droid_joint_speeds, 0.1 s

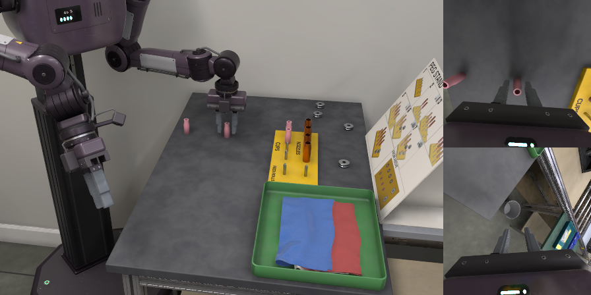R joints 101 46 -117 106 -52 -25 55, 574 -194 1003, 53 0 -85, 85 0 53, 31. L joints -25 -8 21 123 16 -97 93, 285 347 859, 0 0 -100, 75 66 0, 33. Torso joints 819. Base. Camera 1357 -510 1604, -68 53 -51, 62 79 -1

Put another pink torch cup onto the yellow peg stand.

[0.00, 0.00, 0.00, 0.00, 0.00, 0.00, 0.00, 0.72, 0.01, 0.02, -0.01, -0.01, 0.00, -0.02, 0.02, 0.74, 0.000, 0.000, 0.000, 0.00]
